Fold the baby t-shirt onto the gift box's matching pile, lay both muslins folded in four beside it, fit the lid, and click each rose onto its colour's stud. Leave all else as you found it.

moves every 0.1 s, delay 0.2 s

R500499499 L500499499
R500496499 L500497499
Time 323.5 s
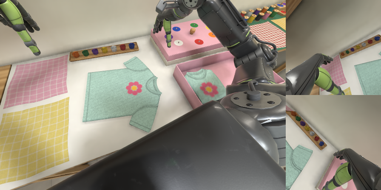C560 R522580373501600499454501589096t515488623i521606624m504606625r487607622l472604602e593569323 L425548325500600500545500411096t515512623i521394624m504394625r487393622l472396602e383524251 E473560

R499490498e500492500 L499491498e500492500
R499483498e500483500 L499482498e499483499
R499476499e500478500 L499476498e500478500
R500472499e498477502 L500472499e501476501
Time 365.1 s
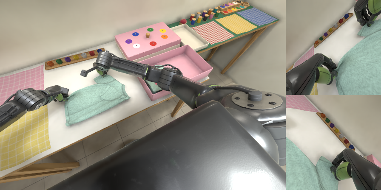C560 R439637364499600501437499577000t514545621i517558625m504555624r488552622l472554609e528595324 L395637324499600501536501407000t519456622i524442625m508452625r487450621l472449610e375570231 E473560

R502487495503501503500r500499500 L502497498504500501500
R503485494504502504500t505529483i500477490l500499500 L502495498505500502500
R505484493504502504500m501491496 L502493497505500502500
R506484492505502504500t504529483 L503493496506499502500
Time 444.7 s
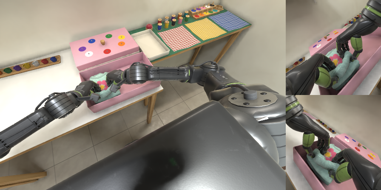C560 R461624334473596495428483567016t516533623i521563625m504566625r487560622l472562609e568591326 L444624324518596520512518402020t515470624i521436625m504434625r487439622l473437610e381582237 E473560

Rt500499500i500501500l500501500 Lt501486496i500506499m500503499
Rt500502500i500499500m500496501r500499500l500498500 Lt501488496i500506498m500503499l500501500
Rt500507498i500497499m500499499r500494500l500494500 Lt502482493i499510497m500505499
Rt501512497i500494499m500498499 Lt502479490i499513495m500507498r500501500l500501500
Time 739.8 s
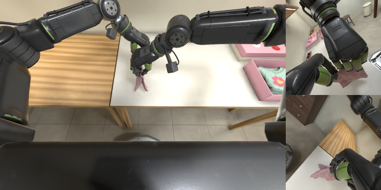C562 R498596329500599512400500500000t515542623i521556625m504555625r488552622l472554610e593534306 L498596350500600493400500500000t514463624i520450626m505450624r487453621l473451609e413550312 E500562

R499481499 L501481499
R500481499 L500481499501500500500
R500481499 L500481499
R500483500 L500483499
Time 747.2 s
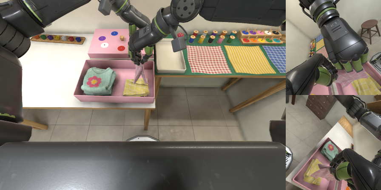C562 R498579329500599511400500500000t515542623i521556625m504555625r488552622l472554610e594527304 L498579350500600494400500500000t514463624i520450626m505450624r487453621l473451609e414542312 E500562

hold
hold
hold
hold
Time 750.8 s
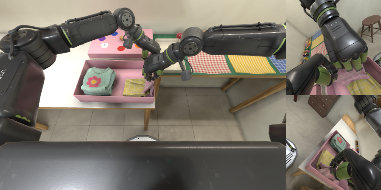C562 R509604328501599511400501500000t515542623i521556625m504555625r488552622l472554610e603540301 L509605349501600494400501500000t514463624i520450626m505450624r487453621l473451609e421555314 E500562

R484501498500500497500 L484501499500500497500
R482501499500500497500e480493512 L482501499500500497500
R480501499500500497500 L480501499500500497500
R479501499500500497500 L479502499500500497500e483503492
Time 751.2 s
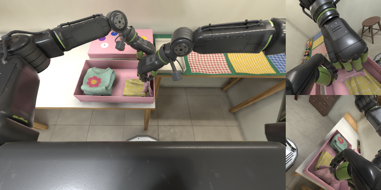C562 R504606328505599511400505500000t515542623i521556625m504555625r488552622l472554610e597539305 L504605349505600494400505500000t514463624i520450626m505450624r487453621l473451609e416557312 E500562

R480502499501500496500 L480502499500500496500
R481503499501500496500 L481503499500500496500
R481505499500500497500 L481504498500500497500
R483506499500500497500 L482506498500500497500
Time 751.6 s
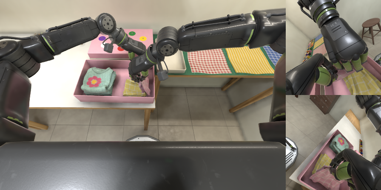C562 R495607328510599511401510500000t515542623i521556625m504555625r488552622l472554610e587536310 L496606349510599494401510500000t514463624i520450626m505450624r487453621l473451609e409558309 E500562

R484506499500500496500 L484506499500500496500
R486507499500500497500 L486507499500500497500
R489505499501500498500 L489505499500500498500
R494503499501500498500 L493503499500500498500
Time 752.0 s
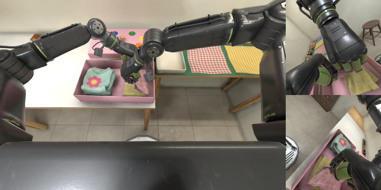C562 R488609328515598511401515500000t515542623i521556625m504555625r488552622l472554610e577536314 L488609349515599494401515500000t514463624i520450626m505450624r487453621l473451609e403562304 E500562

R498501498
R500500499 L500500499
hold
hold
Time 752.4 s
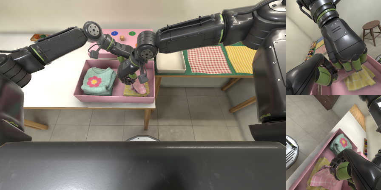C562 R486611328518598511402518501000t515542623i521556625m504555625r488552622l472554610e572537315 L486611349518598494402518500000t514463624i520450626m505450624r487453621l473451609e400564302 E500562

hold
R498501499e495499501 L498501499
R495504499500500499500 L495504499500500499500
R491507499500500498500 L491508499500500498500
R489510498500500498500 L489511499500500497500
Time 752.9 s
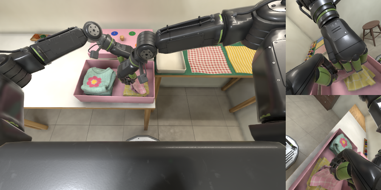C562 R485612328518598511402518501000t515542623i521556625m504555625r488552622l472554610e571537315 L485611349517598494402517500000t514463624i520450626m505450624r487453621l473451609e400564302 E500562

R488511498500499497500 L488512499500500497500
R489512499 L489512499500500497500
R490513499500500498500 L490512499500500498500
R491513499500500498500 L491513499500500498500
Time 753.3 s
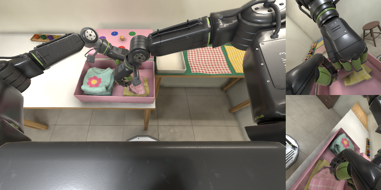C562 R481616328521597511402521500000t515542623i521556625m504555625r488552622l472554610e565539317 L481616349521598494402521500000t514463624i520450626m505450624r487453621l473451609e398568299 E500562

R492512499501500498500 L493512499
R494512499501500498500 L493512498500500498500e499505498
R495511499 L494511498
R496511498500500499500e491504500 L496511499500500499500
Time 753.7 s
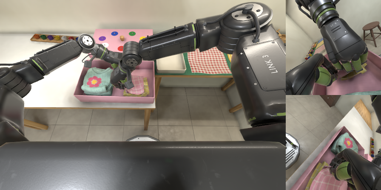C562 R476622328524596511403525500000t515542623i521556625m504555625r488552622l472554610e558542318 L477622349524597494403524500000t514463624i520450626m505450624r487453621l473451609e396572296 E500562

R497510499 L498510499
R497508499500500499500 L498509499500500499500
R498506499 L498505499
R500505499 L499504499
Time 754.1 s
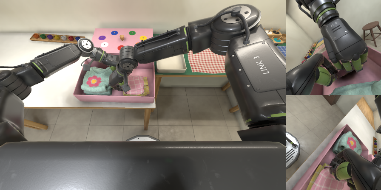C562 R474626328526596511404526500000t515542623i521556625m504555625r488552622l472554610e554543318 L475626349526596493403526500000t514463624i520450626m505450624r487453621l473451609e396573295 E500562

hold
L501500499
hold
hold
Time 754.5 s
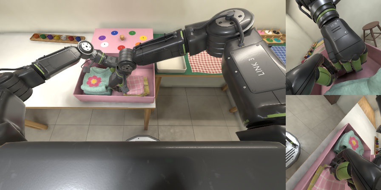C562 R474628328527596511404527500000t515542623i521556625m504555625r488552622l472554610e553545318 L474628349527596493404527500000t514463624i520450626m505450624r487453621l473451609e396574295 E500562

R500499499
hold
Ll500499500
Rt501498500i500501500m500503500r500504500l500504500 Lt502491497i500504498m500499500r500495501l499495501
Rt500490501i500506500m500508500r500508500l500507500 Lt501502500i501492500m499490501r499486501l497487501
Rt500486502i500510501m500511501r500512500l500512500 Lt501509500i501485500m500487500r500484500l500482500
Rr500511500l501508500 Lt500512501i500482501m500486500r501490500
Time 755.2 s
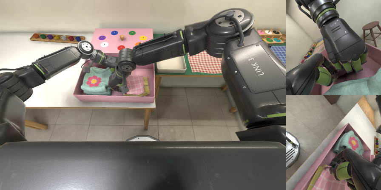C562 R473628328527596511404527500000t515542623i521556625m504555625r488553622l472555609e553545318 L474628349527596493404527500000t515463624i520449626m504449625r487452621l473450610e396574295 E500562

Rm500504500l500507500 Lt500508501i500490500m500492500r501492500l502494499
Rl500504500 Li500498499r500496500l501497499
Li500501499
hold
